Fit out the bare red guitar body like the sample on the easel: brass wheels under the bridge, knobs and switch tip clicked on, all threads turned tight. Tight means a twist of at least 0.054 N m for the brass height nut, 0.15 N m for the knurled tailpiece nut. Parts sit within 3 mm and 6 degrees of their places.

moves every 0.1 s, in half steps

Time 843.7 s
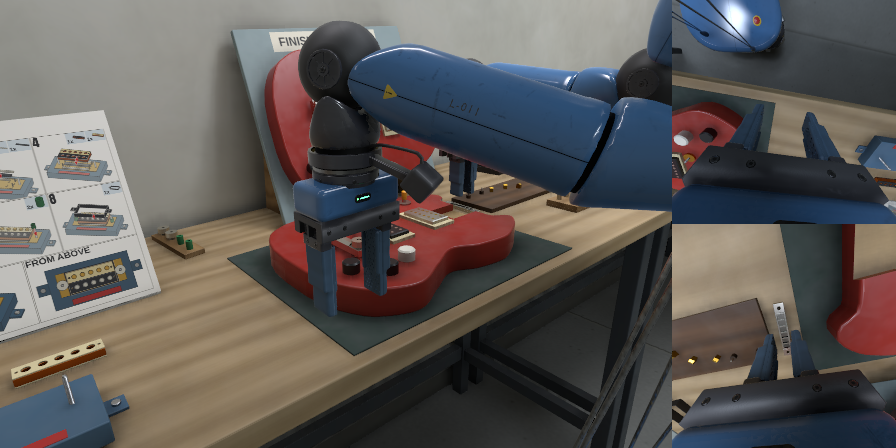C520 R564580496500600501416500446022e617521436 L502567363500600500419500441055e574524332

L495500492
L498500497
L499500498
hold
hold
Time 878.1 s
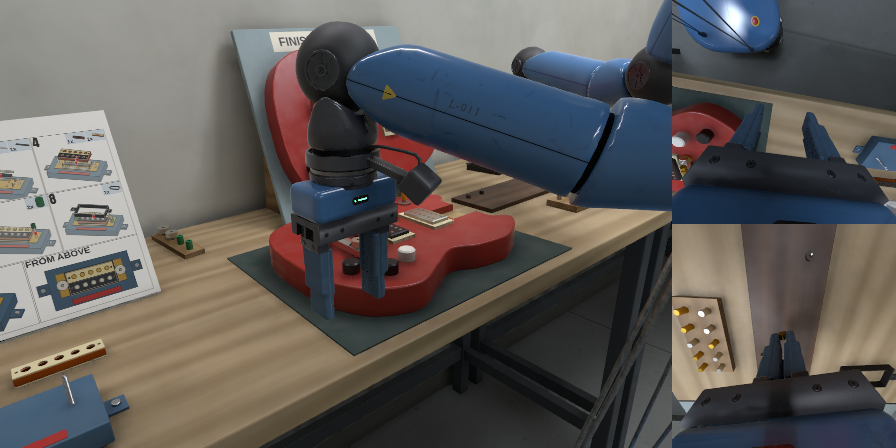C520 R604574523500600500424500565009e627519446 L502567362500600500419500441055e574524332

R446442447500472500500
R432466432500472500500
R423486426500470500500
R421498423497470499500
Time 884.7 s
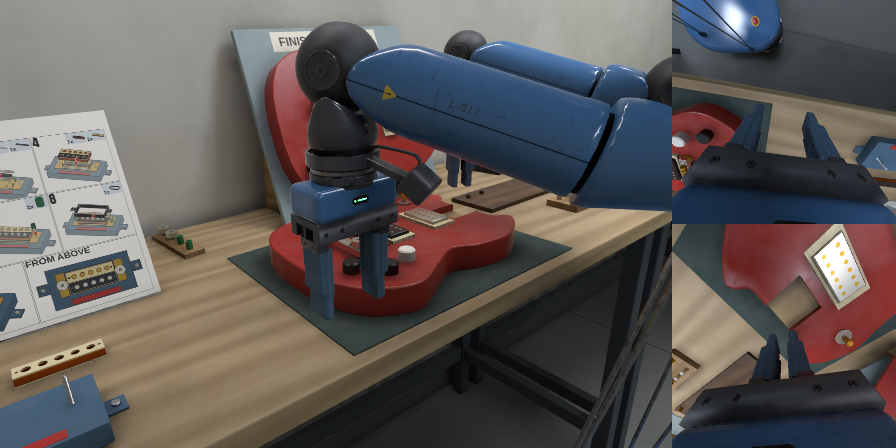C520 R558567472499600500400499491016e622524426 L502567362500600500419500441055e574524332

R584500570501522497500
R584500570502522499500
R583500572502522499500
R583500572502522499500
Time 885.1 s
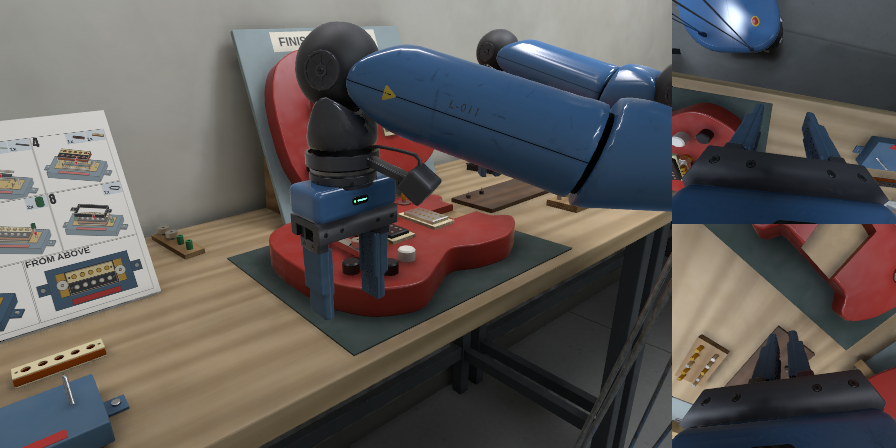C520 R577567488499600500400499508016e626524427 L502567362500600500419500441055e574524332

R583500572500522500500
R583500572500522500500
R583500572501522497500
R583500572501522497500
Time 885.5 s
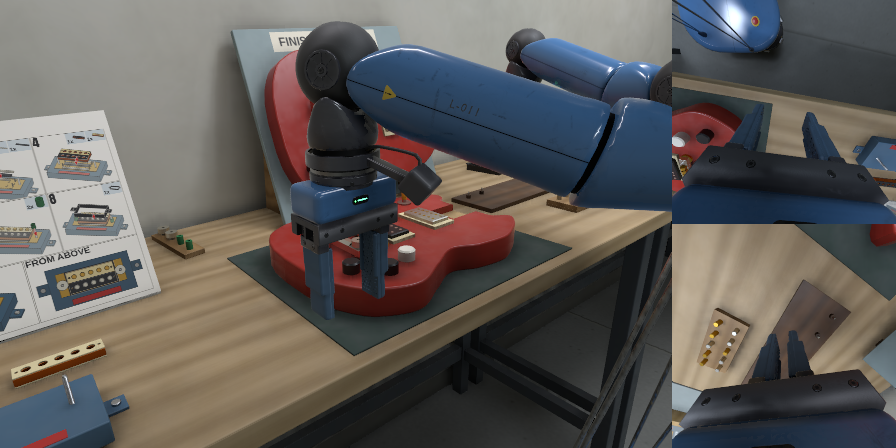C520 R595568504499600500403499525016e628523432 L502567362500600500419500441055e574524332

R583500572502524499500
R583500572502524499500
R579502570502522499500
R570520559502522499500
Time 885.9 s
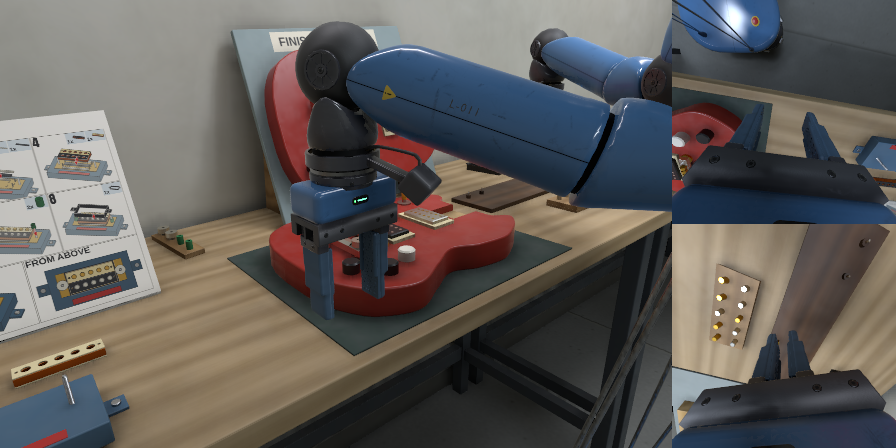C520 R614568519499600500409499542016e630521442 L502567362500600500419500441055e574524332

R555538548502522499500
R530540528500520500500
R511530510500518500500
R501520502501512497500
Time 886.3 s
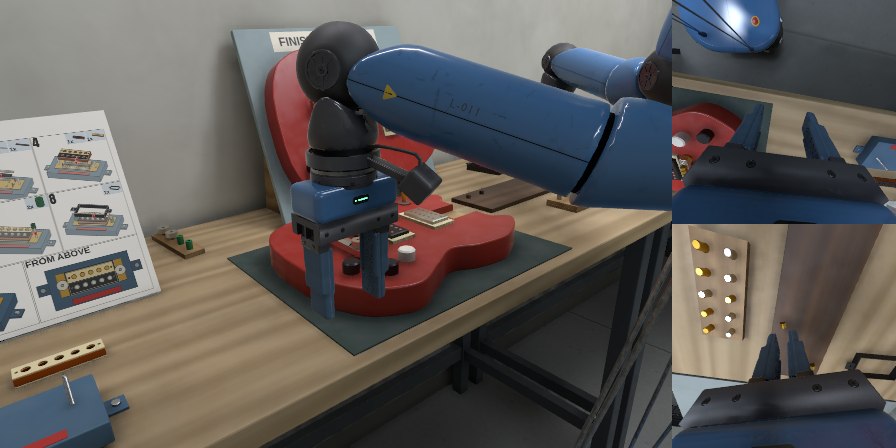C520 R622576526499600500417499555016e632520446 L502567362500600500419500441055e574524332

R500512500502506499500
hold
hold
hold
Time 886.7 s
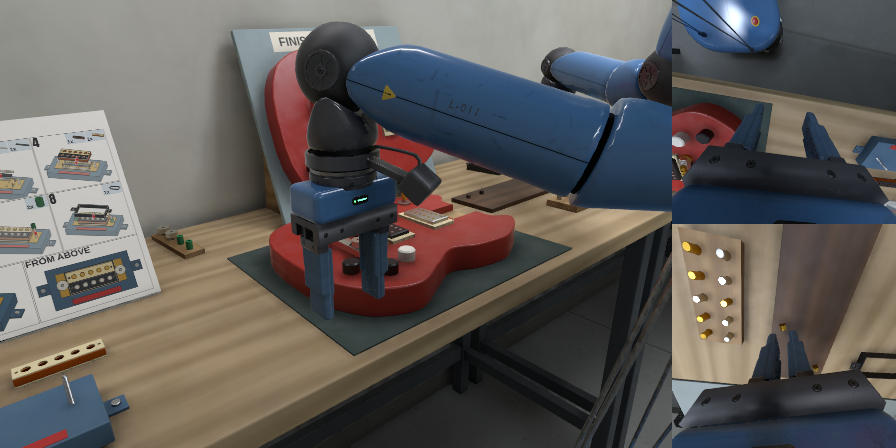C520 R622577526500600501418499557016e632520446 L502567362500600500419500441055e574524332

hold
hold
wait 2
R500514500
R500530500
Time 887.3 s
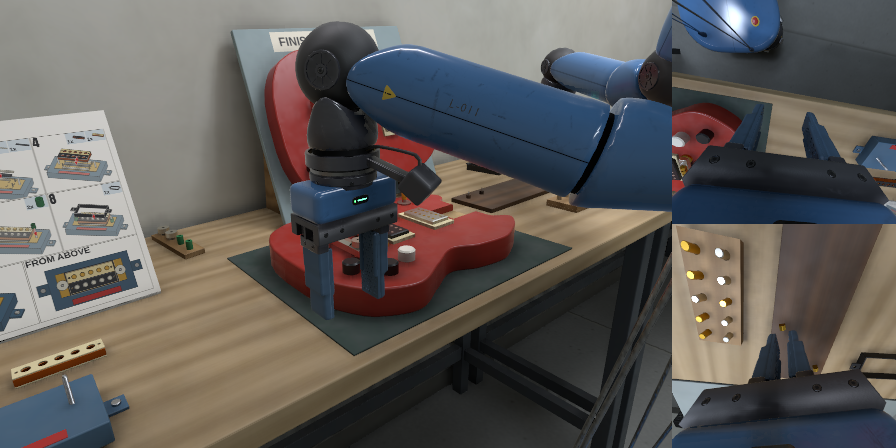C520 R622579526500600501418499557016e632520446 L502567362500600500419500441055e574524332

R500532500
R501526502
R500516500
R502508499
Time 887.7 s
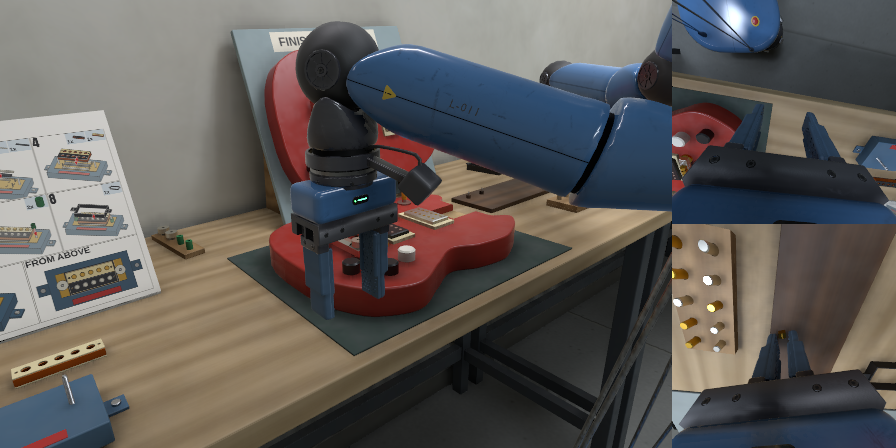C520 R622584526500600500418499557016e632520446 L502567362500600500419500441055e574524332

R500504500
hold
hold
R500498500500502500491
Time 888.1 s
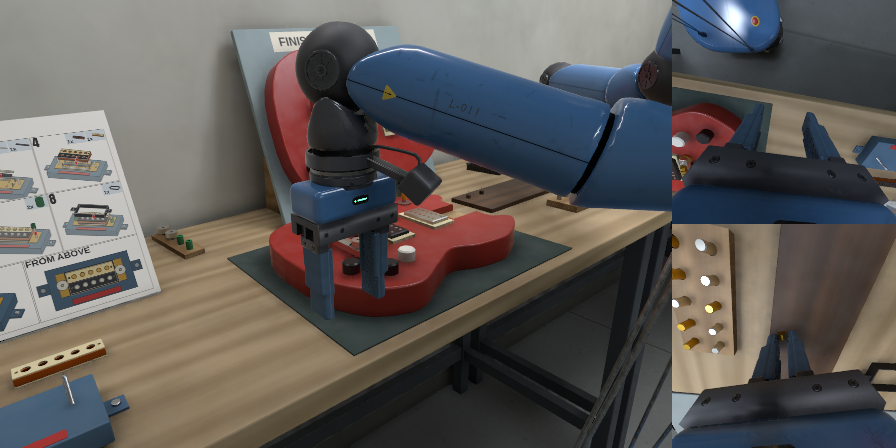C520 R622585526500600501418499557016e632520447 L502567362500600500419500441055e574524332

hold
hold
hold
hold
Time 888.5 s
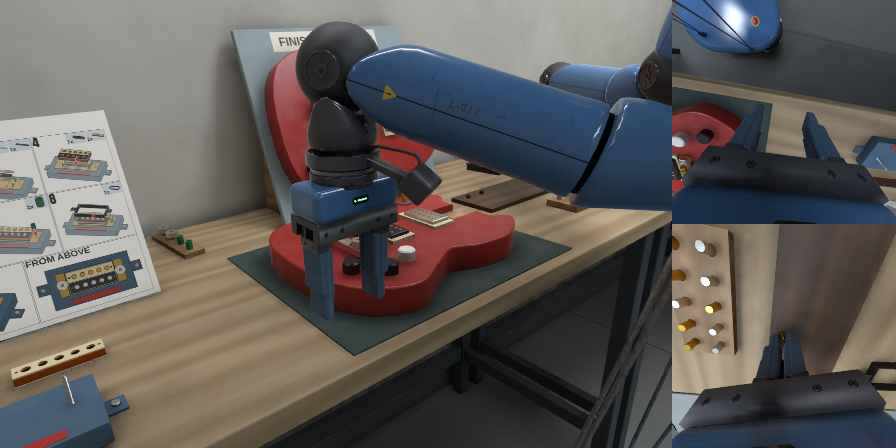C520 R622585526500600501419499558009e632520447 L502567362500600500419500441055e574524332

hold
R502500499500500500497
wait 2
R500500500
hold
R500498500
R500486500500498500500
R499470498500494500500
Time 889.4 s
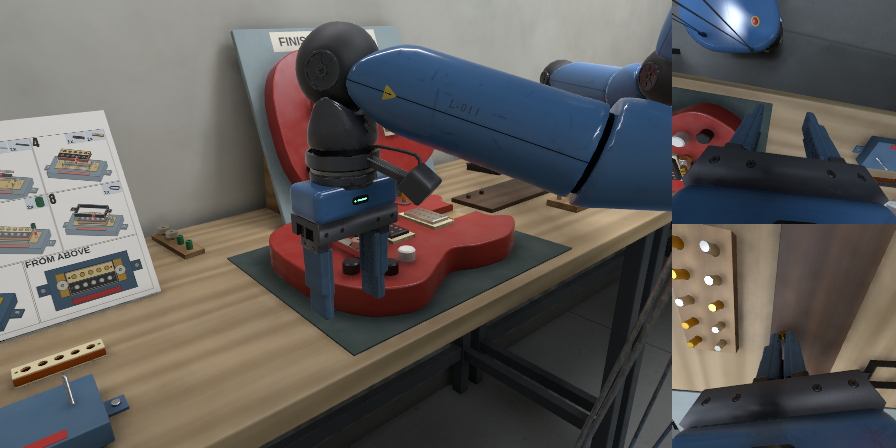C520 R622583526500600501418499557009e632520446 L502567362500600500419500441055e574524332

R495448496500488500500
R486432490500482500500
R464432471499478498500
R442442452499476498500
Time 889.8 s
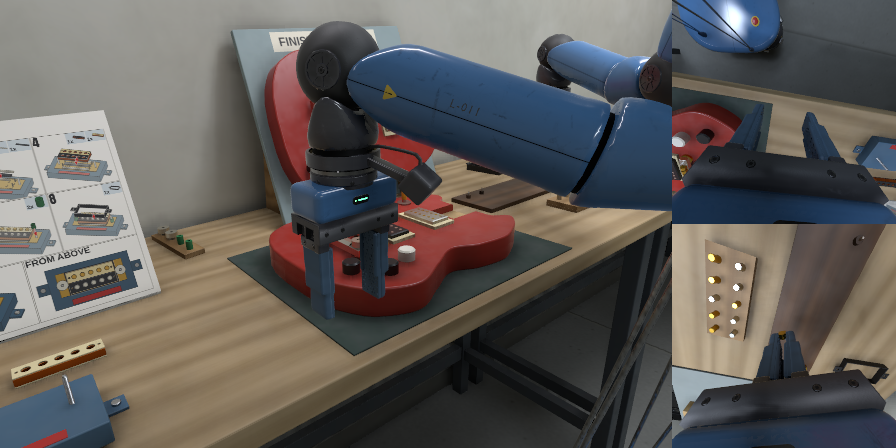C520 R616569521500600501411500545009e631520444 L502567362500600500419500441055e574524332

R425464439500476500500
R417488432498476501500
R414498430498478501500
R414500430500478500500
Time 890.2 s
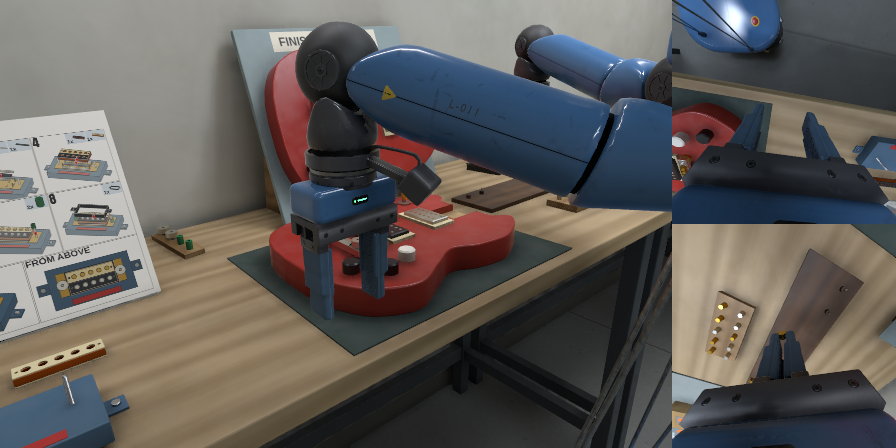C520 R598566507500600501404500528009e628523435 L502567362500600500419500441055e574524332

R416502430500476500500
R416502430498476501500
R415500432498478501500
R414500430498478501500
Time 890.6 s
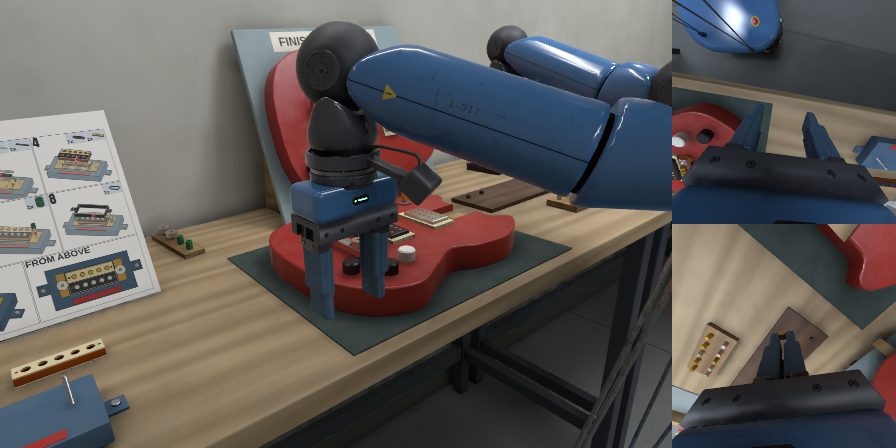C520 R579566492500600501401500511009e626524429 L502567362500600500419500441055e574524332

R414500430498478501500
R415500432498478501500
R415500432498476501500
R414500430501476502500
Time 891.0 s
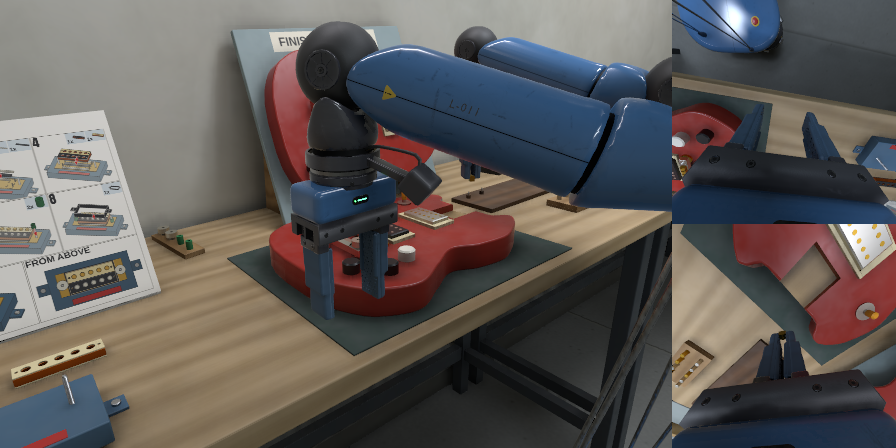C520 R561566476500600500400500493009e622523427 L502567362500600500419500441055e574524332

R413500433501478502500
R413500433498478501500
R414500430498478501500
R414500430498476501500
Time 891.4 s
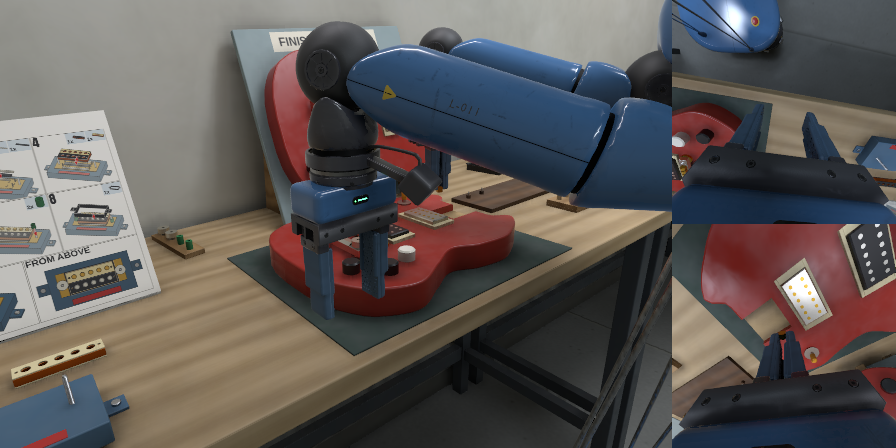C520 R542566461500600501403500476009e614522426 L502567362500600500419500441055e574524332

R415500432498476501500
R415498432498478501500
R415498432500478500500
R416500433501476502500
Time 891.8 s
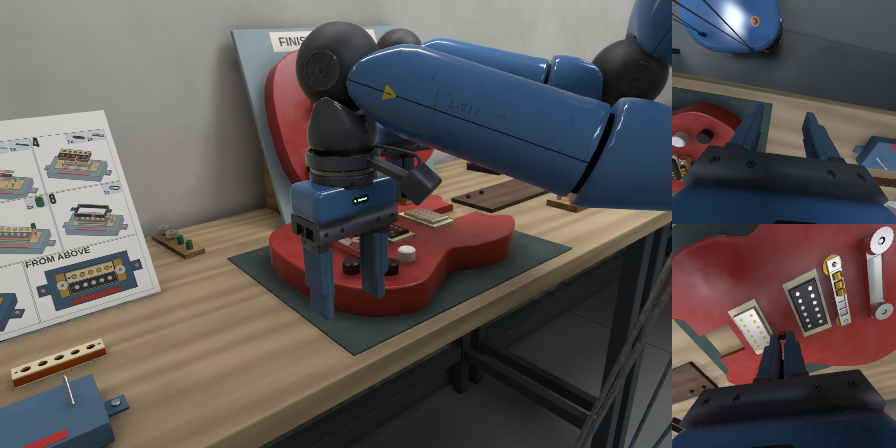C520 R525566448501600500408501462009e601518425 L502567362500600500419500441055e574524332

R420500435499476503500
R427498440498478501500
R445498457498480501500
R466498474498482501500
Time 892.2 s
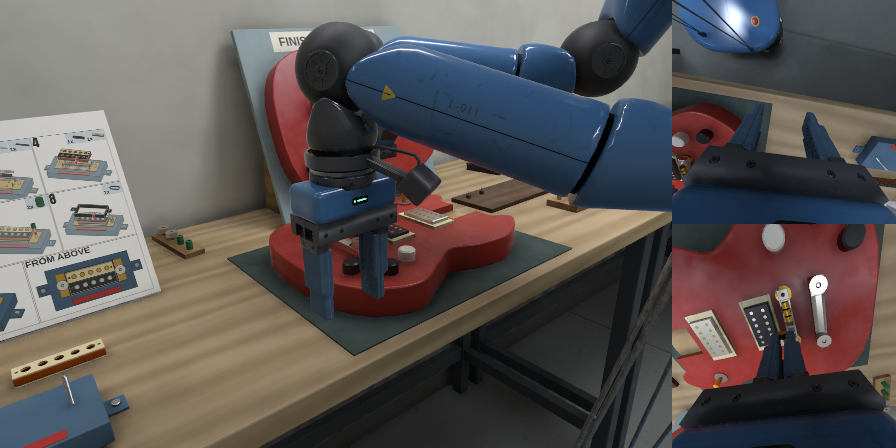C520 R509566435500600500415500447009e588512423 L502567362500600500419500441055e574524332

R484500487500488500500
R493500493501494502500
hold
R500498500
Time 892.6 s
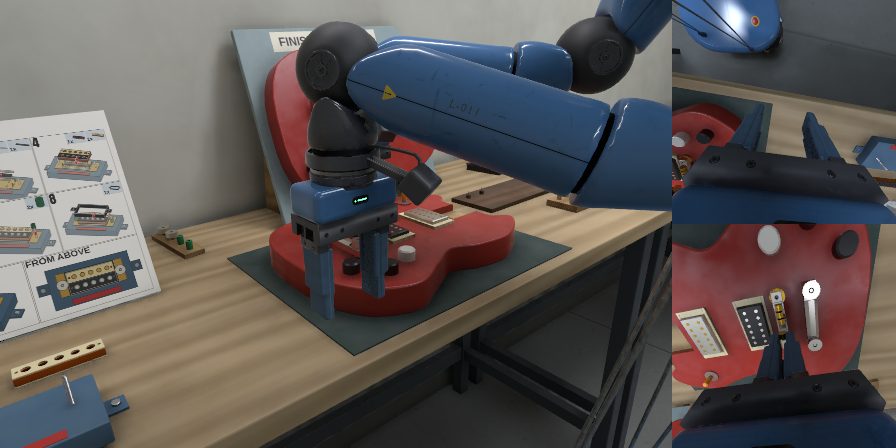C520 R507566433500600501419500441009e586511422 L502567362500600500419500441055e574524332

hold
hold
hold
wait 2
R502512499500498500500
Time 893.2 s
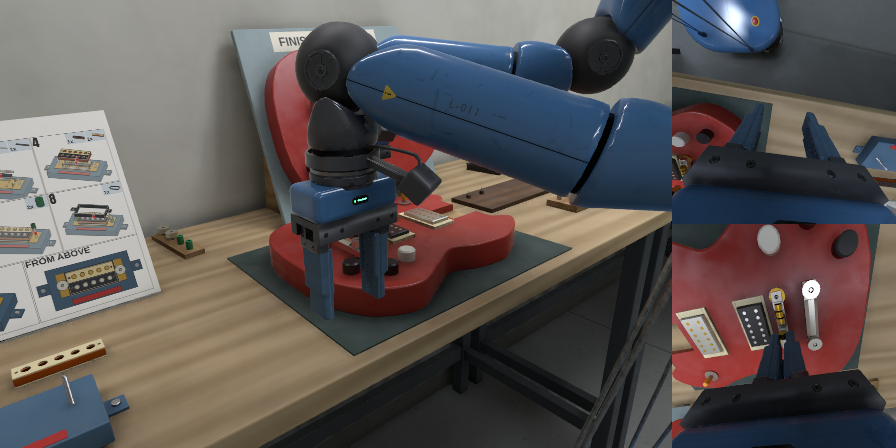C520 R507566433499600500419500442009e586511422 L502567362500600500419500441055e574524332

R502524499
R502526499
R500522500
R500518500
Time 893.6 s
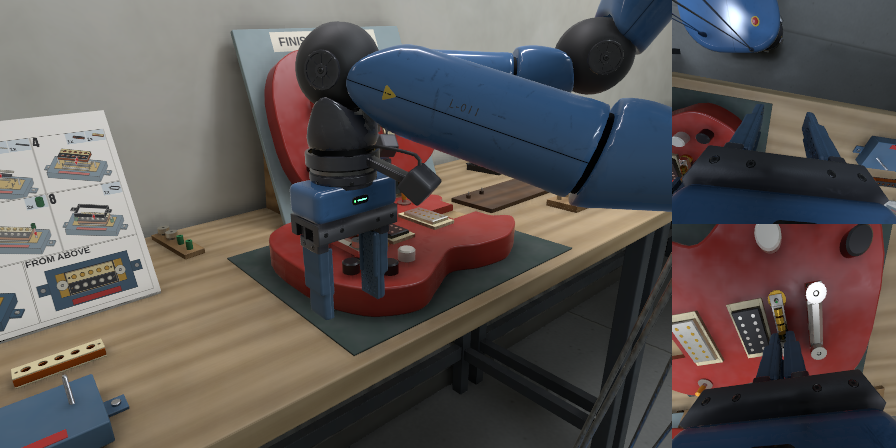C520 R507572433500600500419500441009e587511422 L502567362500600500419500441055e574524332

R500510500
R500506500
hold
hold
R500502500500500500507
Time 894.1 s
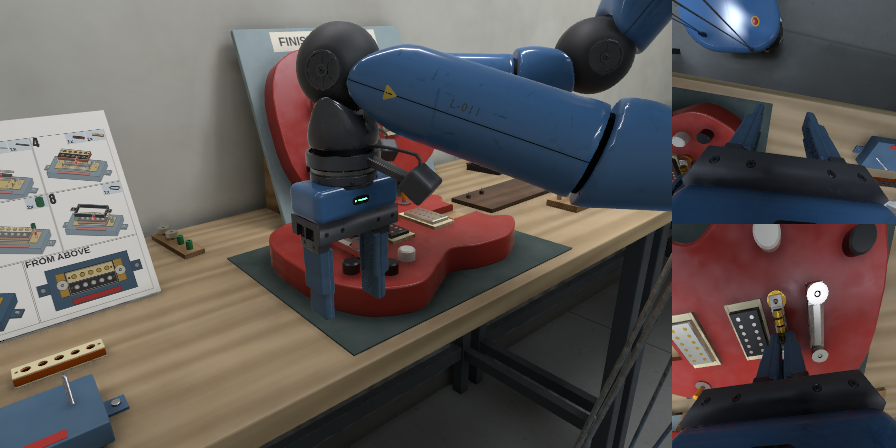C520 R507573433500600500419500441009e586511422 L502567362500600500419500441055e574524332

hold
hold
hold
hold
hold
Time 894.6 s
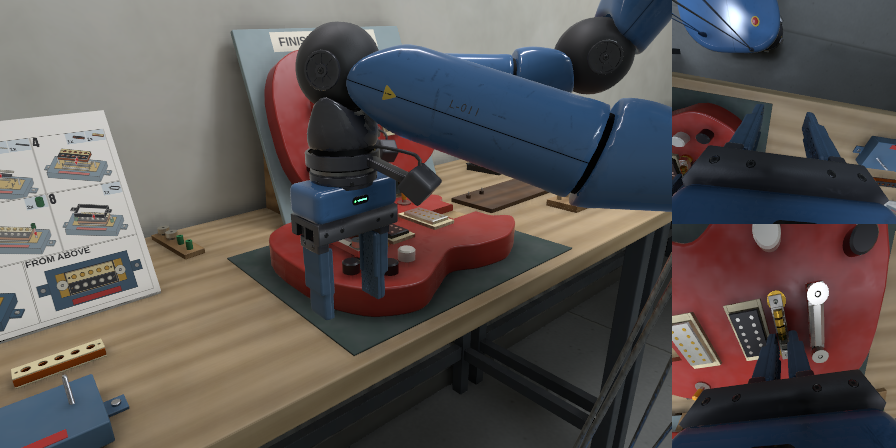C520 R507573433500600500419500441016e587511422 L502567362500600500419500441055e574524332

hold
hold
R501484502500502500500
R505470504500506500500
R517472515500512500500
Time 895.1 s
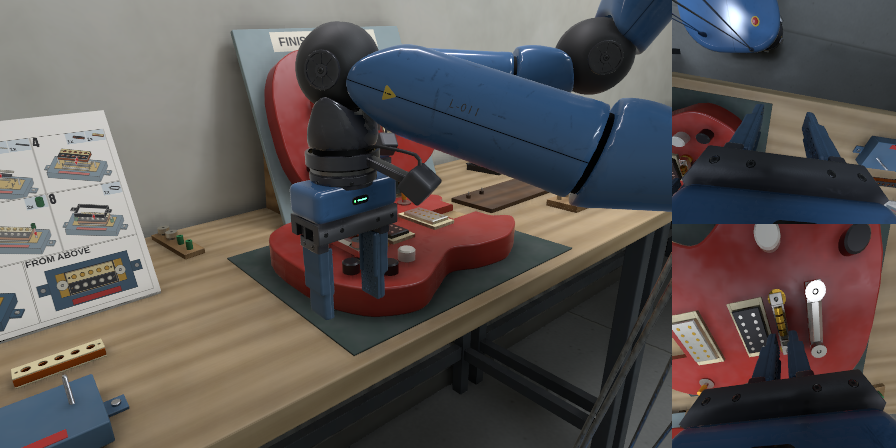C520 R507571433499600500419500442016e587511422 L502567362500600500419500441055e574524332

R532484531499516498500
R551492553499518498500
R565496567500518500500
R574500573500518500500
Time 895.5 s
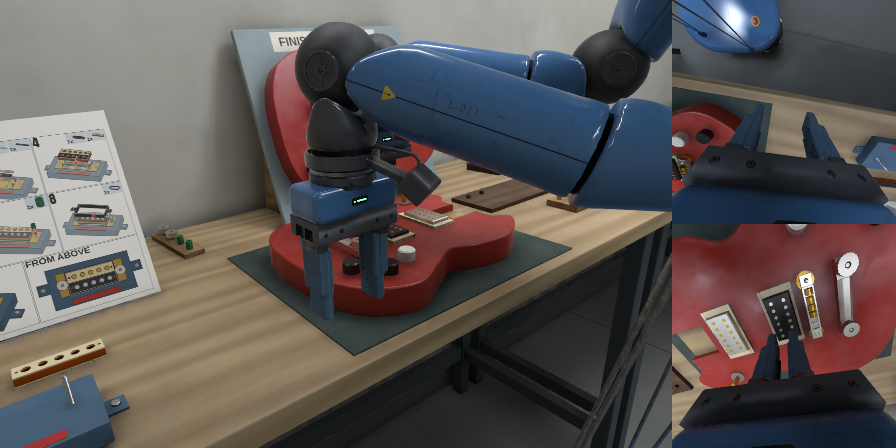C520 R518567444500600500411500454016e595515425 L502567362500600500419500441055e574524332

R576500577500518500500
R576500577500518500500
R575500575502518499500
R575500575502520499500
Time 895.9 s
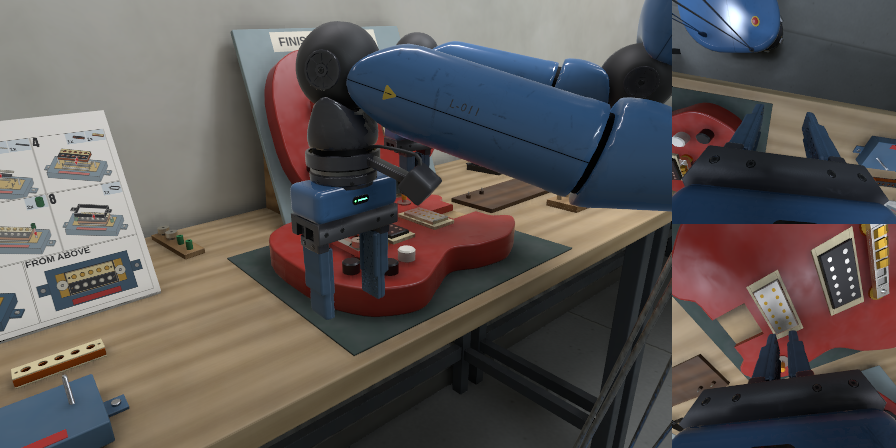C520 R535568461499600500406499466016e607520428 L502567362500600500419500441055e574524332

R576500577500520500500
R576500577500518500500
R576500577502518499500
R575500578502518499500
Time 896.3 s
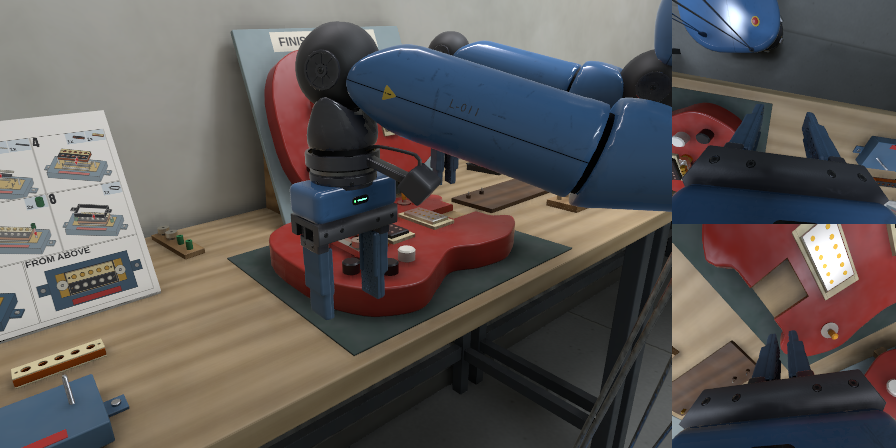C520 R550567476499600500402499479016e615522430 L502567362500600500419500441055e574524332

R575500575501518497500
R575500575501518497500
R576500577500518500500
R575500578500518500500
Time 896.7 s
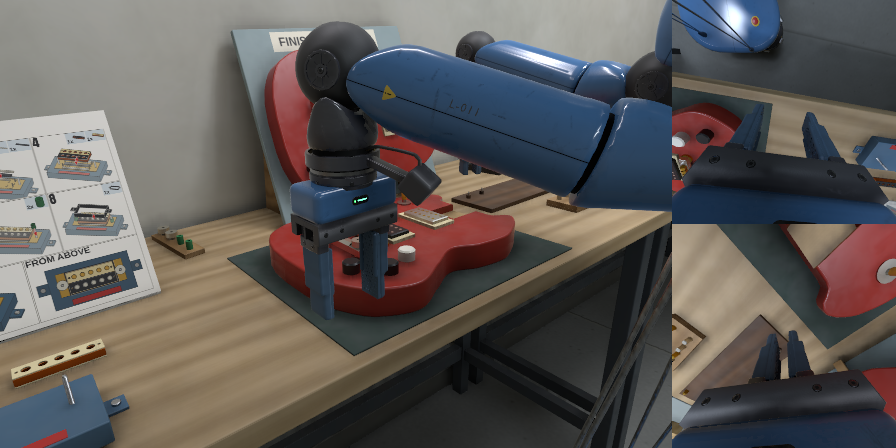C520 R569568495499600500400499494016e620522434 L502567362500600500419500441055e574524332

R575500578502518499500
R576500577502520499500
R575498575502520499500
R574498576502518499500
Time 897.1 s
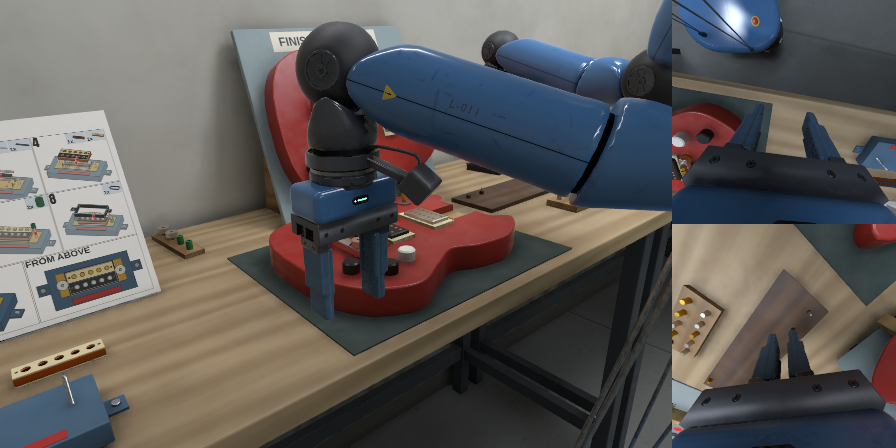C520 R585568512499600500400499509016e622520441 L502567362500600500419500441055e574524332

R575500578502518499500
R576500577500518500500
R576498577500518500500
R576498577502520499500
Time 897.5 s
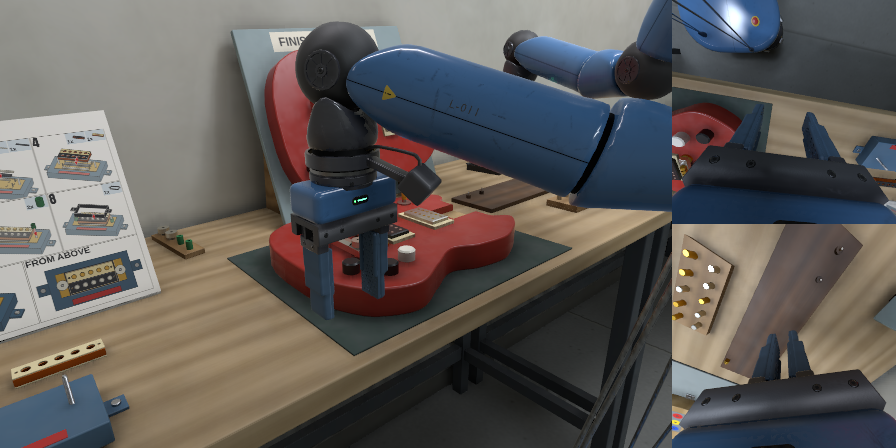C520 R602568529499600500403499523016e625517452 L502567362500600500419500441055e574524332

R575498575502518499500
R575500575502518499500
R571502573502518499500
R560520563500518500500
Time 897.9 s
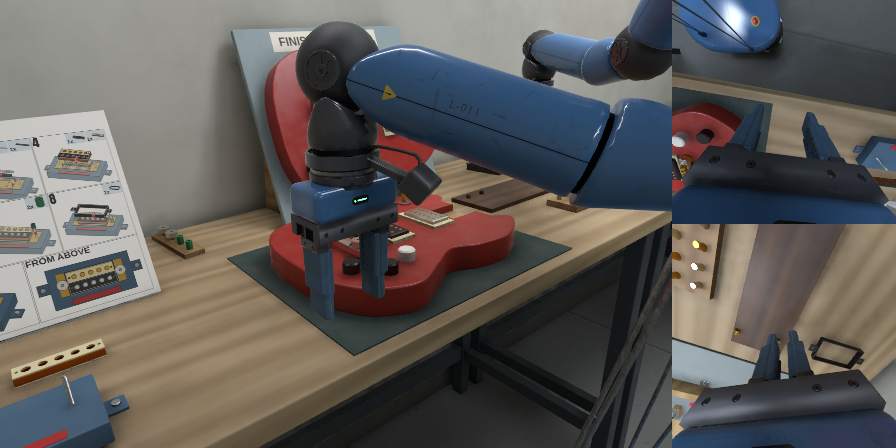C520 R617568543500600500406500535016e629510466 L502567362500600500419500441055e574524332

R548538548500518500500
R527540527502518499500
R509532511502516499500
R501518502502510499500
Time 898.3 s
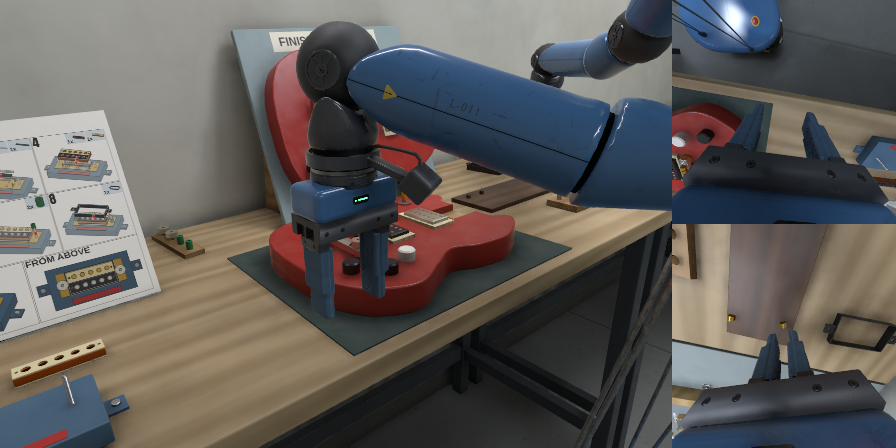C520 R626576552500600500413500549016e632504473 L502567362500600500419500441055e574524332

R500508500
R499504498500502500500
hold
hold
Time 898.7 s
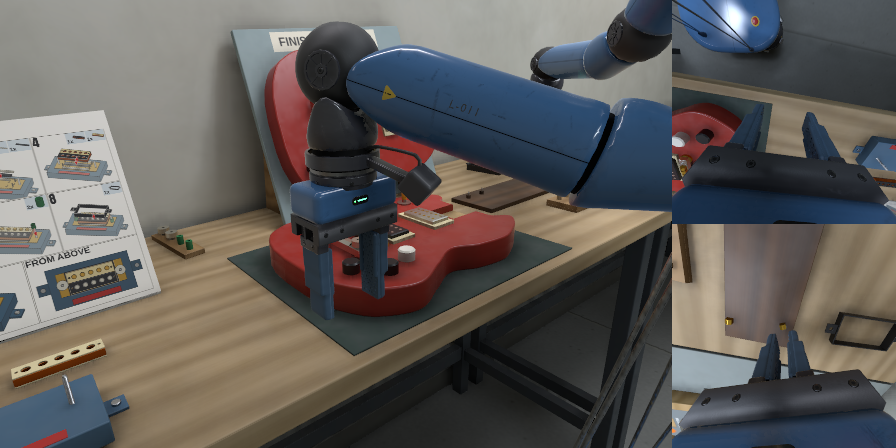C520 R626577552500600500414500551016e632504474 L502567362500600500419500441055e574524332

hold
hold
hold
hold
R500516500
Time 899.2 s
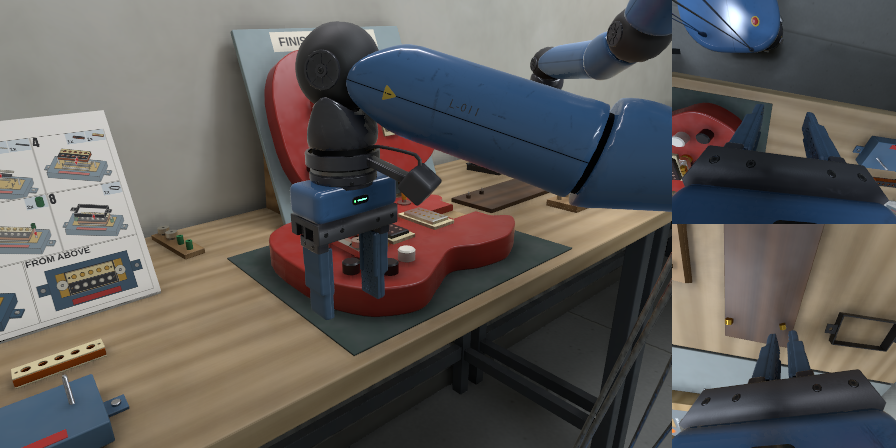C520 R626577552500600500414500550016e632504473 L502567362500600500419500441055e574524332

R500530500
R500532500
R500524500
R500516500
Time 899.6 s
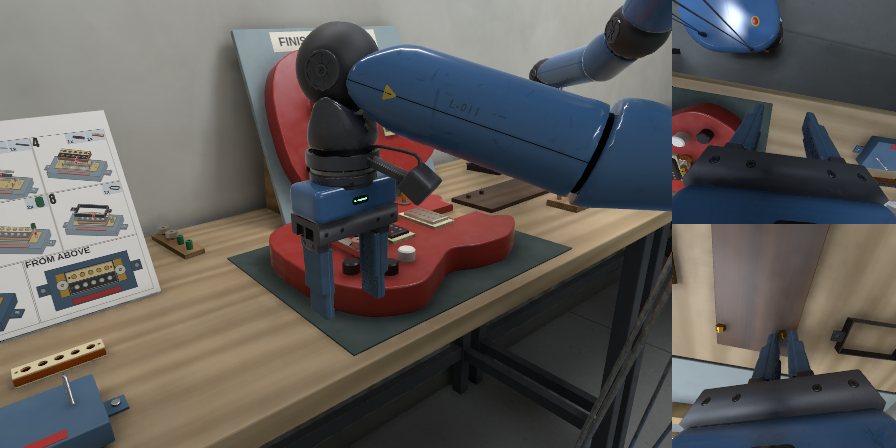C520 R626584552500600500414500550016e631502475 L502567362500600500419500441055e574524332

R500508500
hold
R500500500
R500500500500500500491
hold
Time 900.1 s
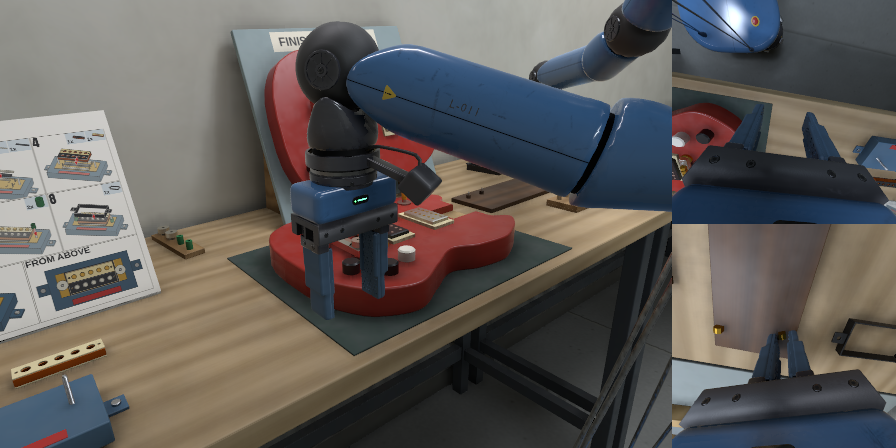C520 R626585552500600500414500550016e631502476 L502567362500600500419500441055e574524332

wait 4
R499500498500500500497
hold
hold
hold
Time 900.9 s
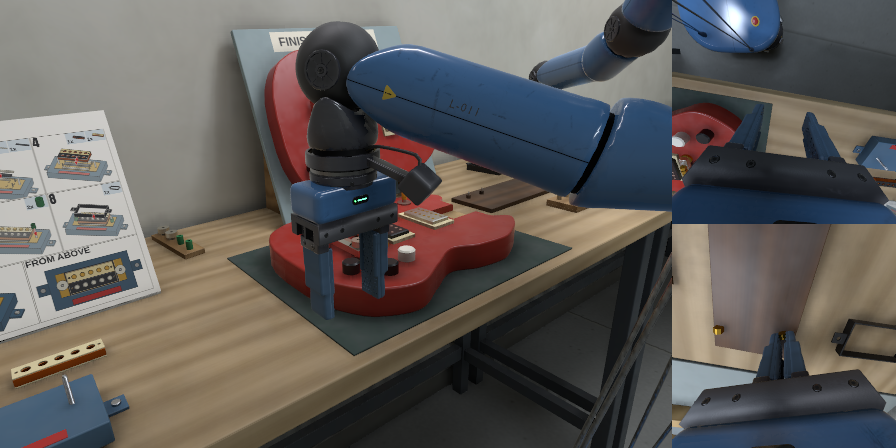C520 R626585552500600500414500550009e631502476 L502567362500600500419500441055e574524332

R502486499
R500468500500496500500
R495448496500490500500
R488434489500484500500
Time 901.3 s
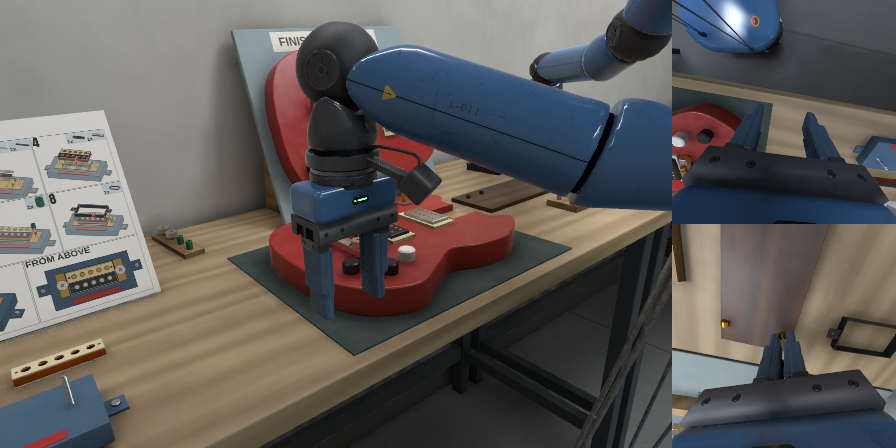C520 R626580552500600500413500548009e631504473 L502567362500600500419500441055e574524332

R470432469500482500500
R450440449500482500500
R433464434500482500500
R424488428500480500500
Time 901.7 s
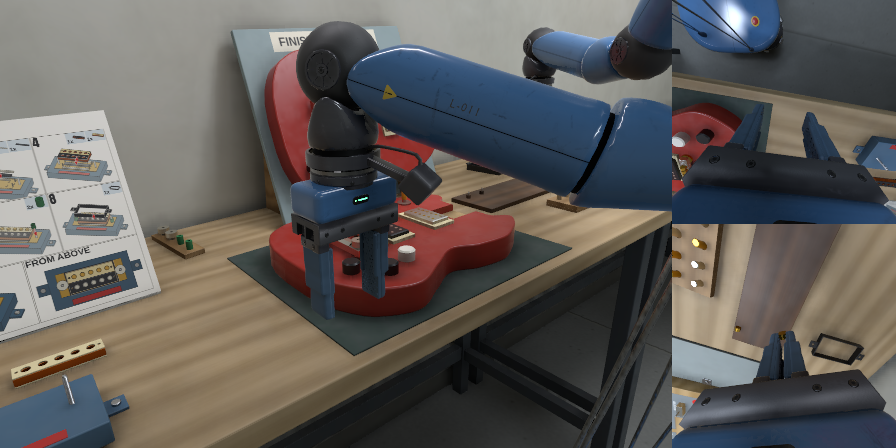C520 R616566542500600501406500535009e628512462 L502567362500600500419500441055e574524332

R422500424497480499500
R424500423497482499500
R424500423498482501500
R424500423498482501500
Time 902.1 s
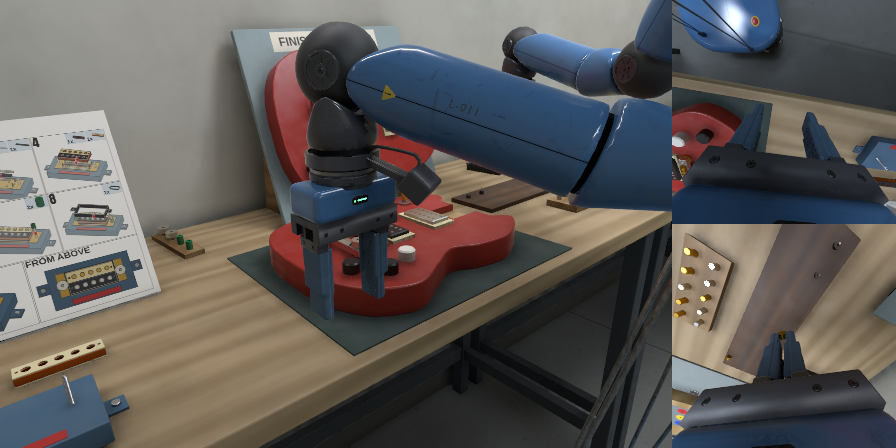C520 R598566525500600500402500521009e624518450 L502567362500600500419500441055e574524332

R422500424500480500500
R423500426500480500500
R425500425498482501500
R425500425498482501500
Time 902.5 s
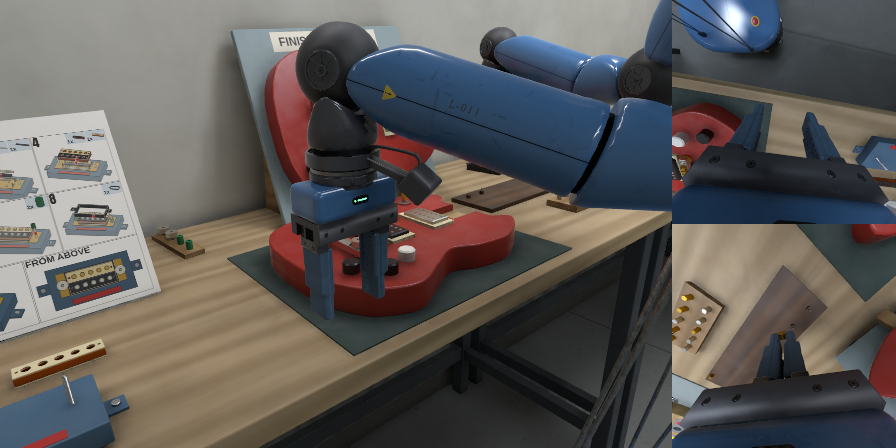C520 R581566509500600500400500506009e621520440 L502567362500600500419500441055e574524332

R423500426498482501500
R423500426498482501500
R423500426501482502500
R425500425501480502500
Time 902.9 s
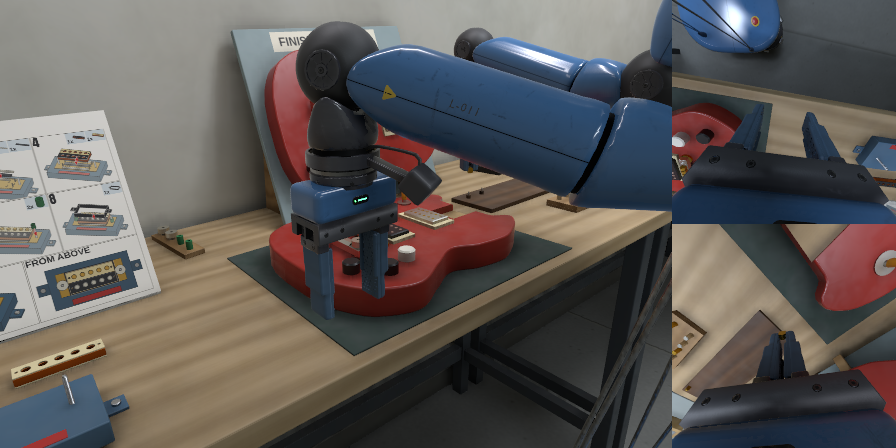C520 R564566492500600501400500492009e618521434 L502567362500600500419500441055e574524332

R425500425498480501500
R423500426498482501500
R423500426498482501500
R423500426500482500500
